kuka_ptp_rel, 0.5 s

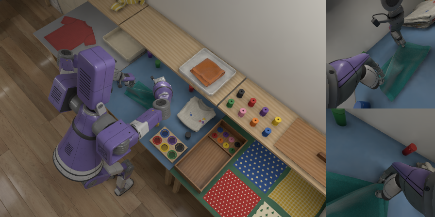R joints 101 1 -113 52 77 -58 73, 557 30 747, -40 9 -91, 89 -19 -41, 18, tips 15 31 124, 21 64 125, 4 64 125, -13 63 121. L joints 77 67 -81 126 32 -59 63, 433 210 829, -5 2 -100, -98 17 6, 0, tips 15 -44 122, 22 -56 125, 4 -53 123, -12 -51 122. Torso joints 430. Base. Camera -102 -640 2353, 33 33 -88, 72 -70 1

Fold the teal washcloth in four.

R: PTP_REL {A1 0.28, A2 0.74, A3 -0.34, A4 2.73, A5 -1.06, A6 -0.17, A7 2.31}
R: GRIP(3.3)
R: SET_thumb({thumb_x 0.2, thumb_y 5.9, thumb_z 0.0})
R: SET_index({index_x 0.0, index_y -8.1, index_z -0.2})
R: SET_middle({middle_x 0.0, middle_y -8.7, middle_z 0.1})
R: SET_ring({ring_x 0.0, ring_y -6.6, ring_z 0.1})
